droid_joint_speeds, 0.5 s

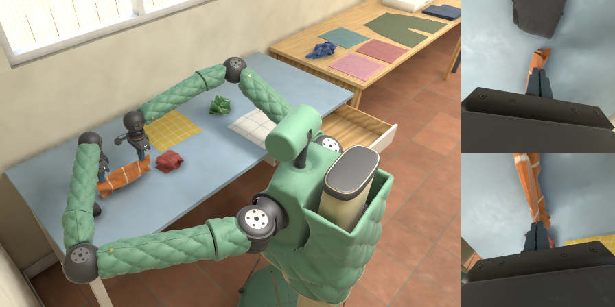R joints 114 9 -107 89 -69 78 -8, 750 179 914, 3 -1 -100, 99 -13 3, 2. L joints 99 59 -89 103 95 -96 -54, 777 376 915, 4 -1 -100, 99 -13 4, 2. Torso joints 460. Base. Camera -353 895 2031, 48 -58 -66, -78 -63 -1

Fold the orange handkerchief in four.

[0.06, 0.00, -0.08, 0.26, -0.22, -0.16, 0.27, 0.99, -0.07, 0.17, 0.02, 0.28, -0.16, 0.20, 0.10, 1.00, 0.000, 0.000, 0.000, 0.000]
